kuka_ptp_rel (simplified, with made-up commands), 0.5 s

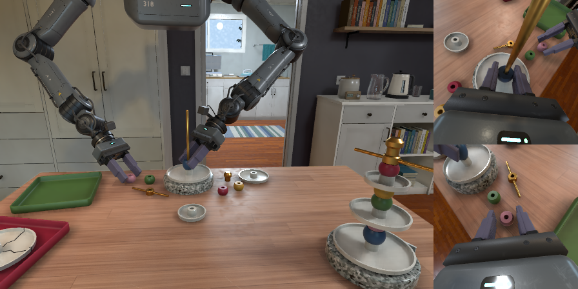R joints 6 46 -60 91 -3 -5 -148, 386 -153 854, 52 57 -64, 74 -67 0, 45. L joints 39 37 -92 89 -5 -8 -133, 434 20 902, 36 -68 -64, -89 -46 0, 33. Torso joints 785. Base. Camera 1161 -49 1186, -93 20 -30, 21 98 1

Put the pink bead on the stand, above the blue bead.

R: PTP_REL {A1 0.11, A2 -0.42, A3 -0.13, A4 -0.74, A5 -0.03, A6 0.30, A7 -0.13}
R: GRIP(11.6)
L: PTP_REL {A1 -0.06, A2 -0.39, A3 -0.09, A4 -0.56, A5 -0.10, A6 0.02, A7 0.01}
L: GRIP(48.6)
